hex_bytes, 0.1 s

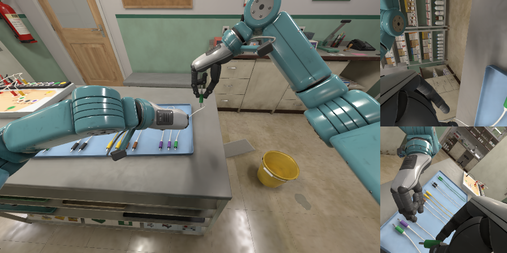R 36 196 359, -8 100 -2, -100 -8 5, 1, tips 16 35 124, 16 57 125, 6 45 63. L -44 264 307, 0 65 76, -100 0 0, 8, tips 15 -31 124, 15 -64 125, 7 -43 74. Base. Head 0 43. Camera 389, 0 68 73, 100 0 0

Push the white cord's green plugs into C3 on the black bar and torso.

7FD72A7F7800800800FFF8008008008008008008008008008347FE83F7F49507F2EA1800800800800800800800800800800800800800800
